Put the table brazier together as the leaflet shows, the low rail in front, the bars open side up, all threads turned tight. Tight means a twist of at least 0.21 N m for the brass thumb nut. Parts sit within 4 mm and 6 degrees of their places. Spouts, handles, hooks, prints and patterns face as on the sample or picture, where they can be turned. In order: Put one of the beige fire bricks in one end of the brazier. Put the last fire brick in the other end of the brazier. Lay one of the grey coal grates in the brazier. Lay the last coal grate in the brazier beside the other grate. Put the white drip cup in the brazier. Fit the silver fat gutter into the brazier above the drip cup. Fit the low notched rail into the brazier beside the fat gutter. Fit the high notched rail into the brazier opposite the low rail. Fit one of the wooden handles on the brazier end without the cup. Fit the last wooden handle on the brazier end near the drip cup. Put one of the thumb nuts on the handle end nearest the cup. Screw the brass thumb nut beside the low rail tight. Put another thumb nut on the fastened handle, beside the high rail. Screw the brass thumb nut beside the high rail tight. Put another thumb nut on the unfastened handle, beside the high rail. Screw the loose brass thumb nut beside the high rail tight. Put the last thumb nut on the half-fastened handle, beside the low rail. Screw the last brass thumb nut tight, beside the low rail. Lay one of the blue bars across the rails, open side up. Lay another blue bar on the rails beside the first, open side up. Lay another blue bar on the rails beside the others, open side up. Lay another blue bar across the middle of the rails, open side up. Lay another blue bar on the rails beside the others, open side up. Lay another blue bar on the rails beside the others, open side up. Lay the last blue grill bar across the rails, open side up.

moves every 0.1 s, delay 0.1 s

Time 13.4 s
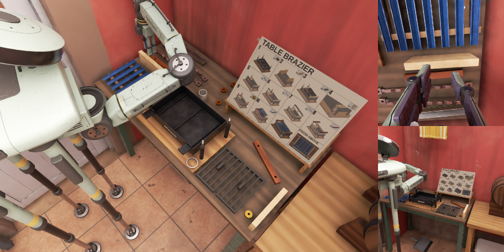C558 R453720499500600500436500577036e494677421

R500502500500479500500e499488496
R500502500500479500500
R500502500500479500500e500501500
R500502500500479500500
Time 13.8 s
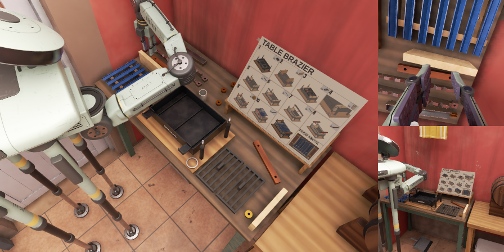C558 R453720499500600500416500555036e494676421

R500502500500480500500
R500502500500479500500e501505501
R500503500500479500500
R500502500500479500500
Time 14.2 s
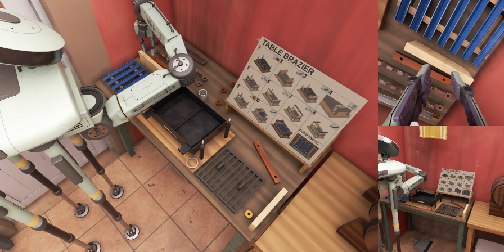C558 R453721500500600500404500528036e494678421

R500502500500480500500
R500502500500480500500e500503501
R500502500500479500500
R500502500500479500500
